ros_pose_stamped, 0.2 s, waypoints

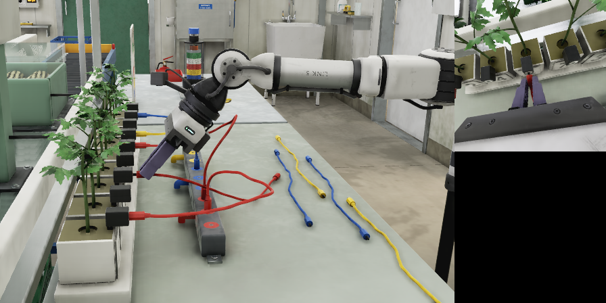R 1021 56 122, 62 -15 -77, -24 -97 0, 10. Base. Camera 1233 958 432, -35 -89 -29, -93 36 2
pose: {position: {x: 1.0209, y: 0.0561, z: 0.1219}, orientation: {x: 0.934, y: -0.113, z: 0.336, w: 0.041}}
gripper: {position: 0.0104}
base: {forward: 0.0000, left: 0.0000, turn_left: 0.000}

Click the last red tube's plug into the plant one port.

pose: {position: {x: 1.0321, y: 0.0541, z: 0.1219}, orientation: {x: 0.933, y: -0.113, z: 0.339, w: 0.041}}
gripper: {position: 0.0003}
